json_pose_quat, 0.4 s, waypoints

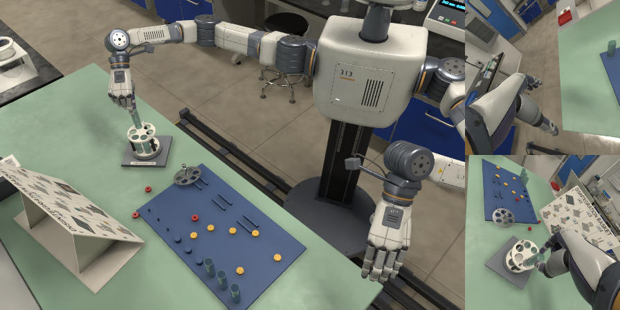R 317 -698 186, 4 3 -100, 91 41 5, 9, tips 15 30 124, 15 64 125, 6 45 62, -10 42 56, -22 42 51. L 608 112 230, 0 0 -100, -100 0 0, 96, tips 15 12 123, 21 -106 124, 4 -106 125, -13 -107 122, -28 -104 102. Base. Camera 1084 14 1008, -61 -28 -74, -37 93 -6
{"right": {"position": [0.317, -0.698, 0.186], "rotation": [0.007, 0.541, 0.841, 0.023], "gripper": 0.009, "thumb": [0.015, 0.030, 0.124], "index": [0.015, 0.064, 0.125], "middle": [0.006, 0.045, 0.062], "ring": [-0.010, 0.042, 0.056], "little": [-0.022, 0.042, 0.051]}, "left": {"position": [0.608, 0.112, 0.230], "rotation": [0.000, 0.707, -0.707, 0.000], "gripper": 0.096, "thumb": [0.015, 0.012, 0.123], "index": [0.021, -0.106, 0.124], "middle": [0.004, -0.106, 0.125], "ring": [-0.013, -0.107, 0.122], "little": [-0.028, -0.104, 0.102]}, "base": [0.000, 0.000, 0.000]}

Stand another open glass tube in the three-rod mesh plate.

{"right": {"position": [0.317, -0.698, 0.181], "rotation": [0.010, 0.541, 0.841, 0.027], "gripper": 0.000, "thumb": [0.016, 0.041, 0.121], "index": [0.017, 0.054, 0.122], "middle": [0.006, 0.044, 0.063]}}
